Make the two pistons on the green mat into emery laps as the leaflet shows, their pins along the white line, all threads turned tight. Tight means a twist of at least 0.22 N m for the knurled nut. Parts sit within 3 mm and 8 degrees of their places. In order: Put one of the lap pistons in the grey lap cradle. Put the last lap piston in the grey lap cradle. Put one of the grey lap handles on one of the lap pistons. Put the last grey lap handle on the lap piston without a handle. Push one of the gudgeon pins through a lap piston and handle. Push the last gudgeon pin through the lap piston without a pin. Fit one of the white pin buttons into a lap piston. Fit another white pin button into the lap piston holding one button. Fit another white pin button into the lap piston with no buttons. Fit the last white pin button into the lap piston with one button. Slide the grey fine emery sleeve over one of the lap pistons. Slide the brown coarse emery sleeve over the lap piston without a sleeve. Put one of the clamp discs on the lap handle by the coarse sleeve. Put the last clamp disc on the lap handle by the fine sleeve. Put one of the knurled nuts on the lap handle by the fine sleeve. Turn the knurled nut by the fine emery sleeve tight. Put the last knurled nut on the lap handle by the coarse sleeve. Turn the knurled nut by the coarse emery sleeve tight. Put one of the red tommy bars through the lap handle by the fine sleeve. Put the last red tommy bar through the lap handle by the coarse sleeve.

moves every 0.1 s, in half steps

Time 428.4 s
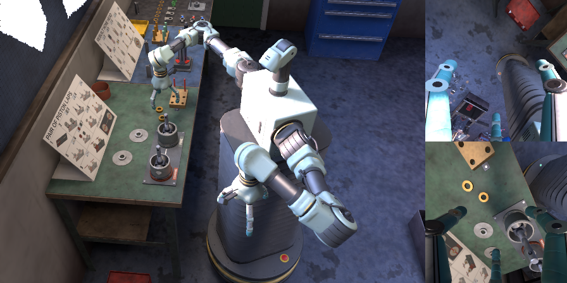C548 R448805595500600501541501409114t500435647i556533647m444532647e494747650 L531754411500600500409500541142t500582647i571459647m429459647e586724382

B479453556
B478446563
B477441568
B475439572
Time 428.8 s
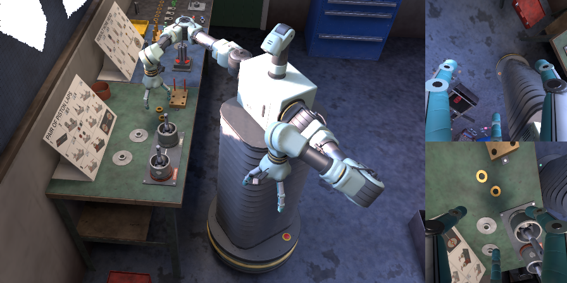C548 R435805597500600501559500419114t500435647i556533647m444532647e472747658 L555753434500600500402500521142t500582647i571459647m429459647e612724412

B474437574
B475437574
B475439572
B476442568
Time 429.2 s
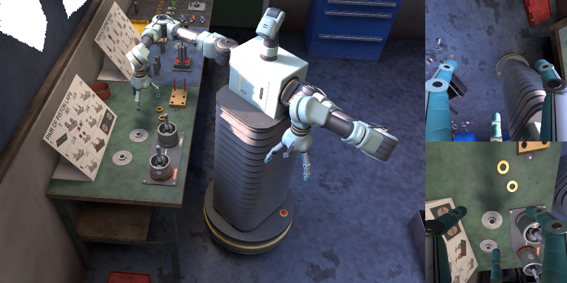C548 R423805595500600500575500434114t500435647i556533647m444532647e445747662 L575753463500600500400500499142t500582647i571459647m429459647e636724453

B478446563
B480452556
B482460548
B486468538
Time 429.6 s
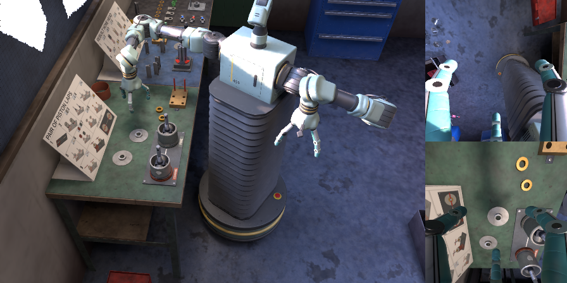C548 R413806592500600500585500447114t500435647i556533647m444532647e423747661 L584753486500600500401500483142t500582647i571459647m429459647e648724488

B490477528
B494486517
hold
hold
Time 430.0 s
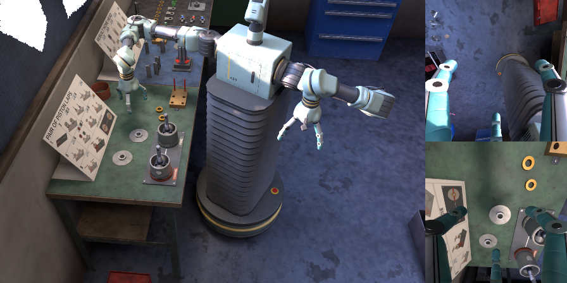C548 R411805590500600501587500450114t500435647i556533647m444532647e416747659 L587753491500600500402500479142t500582647i571459647m429459647e650724500

hold
hold
R501498506498500500500
hold
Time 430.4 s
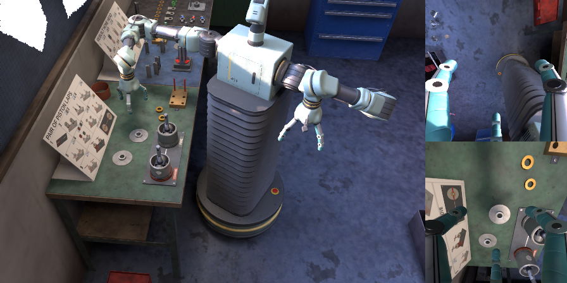C548 R411805590500600500587500450114t500435647i556533647m444532647e417747660 L587753491500600500402500479142t500582647i571459647m429459647e650724500

hold
hold
hold
hold
